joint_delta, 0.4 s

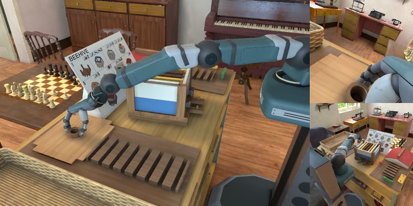R joints -29 83 29 23 34, 770 435 36, 1 39 -92, 100 5 4, 43, tips 15 20 124, 21 78 125, 5 78 125. Torso joints 634. Base. Camera 192 964 611, 35 -77 -53, -91 -42 0

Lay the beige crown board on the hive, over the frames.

R499476525501501485t501521495i499486498m500489498 B500500500
